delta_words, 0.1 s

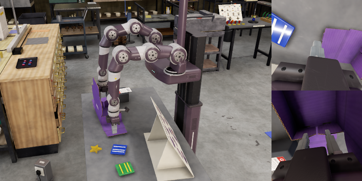R -244 948 1751, -1 100 0, -95 -1 -32, 46. L -139 972 1375, -1 100 0, -31 0 95, 0. Base. Camera 1026, 0 45 89, 100 1 0

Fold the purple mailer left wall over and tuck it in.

R right 1 down 8 away 1 tipaway 0 open 1 L left 1 down 25 near 5 ccw 1 B500500500
